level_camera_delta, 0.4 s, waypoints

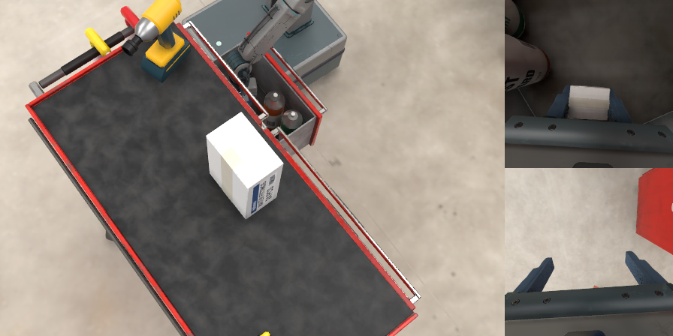R -617 1544 1206, 0 100 0, 58 0 -82, 110. L 16 2056 960, 3 97 -26, -99 0 -12, 49. Camera 2578, 3 94 34, 100 -3 0

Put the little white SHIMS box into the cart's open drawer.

R500500500 L501521501500500500522
